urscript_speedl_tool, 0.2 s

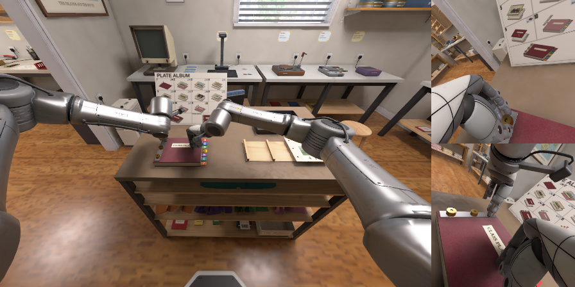R -109 474 499, -18 98 1, -63 -12 77, 0, tips 22 48 87, 18 54 135, 7 47 80, -11 44 72. L -264 465 558, 2 100 0, 74 -1 -67, 12, tips 16 -34 134, 26 -63 136, 6 -61 135, -12 -46 60. Base. Head 0 42. Camera 517, 0 67 74, 100 0 0

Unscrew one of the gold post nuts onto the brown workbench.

speedl(in_tool([0.000, 0.000, 0.000, 0.00, 0.00, 0.00]), a=5) # right
rq_move(255) # right
set_thumb([0.000, 0.000, 0.000]) # right
set_index([0.000, 0.000, 0.000]) # right
set_middle([0.000, 0.000, 0.000]) # right
set_ring([0.000, 0.000, 0.000]) # right
speedl(in_tool([-0.005, 0.000, -0.002, 0.00, -0.02, -2.10]), a=5) # left
rq_move(255) # left
set_thumb([-0.001, -0.005, -0.003]) # left
set_index([0.000, 0.000, 0.000]) # left
set_middle([0.000, 0.000, 0.000]) # left
set_ring([0.000, 0.000, 0.000]) # left
set_base([0.000, 0.000, 0.00])
set_head([0.00, 0.00])
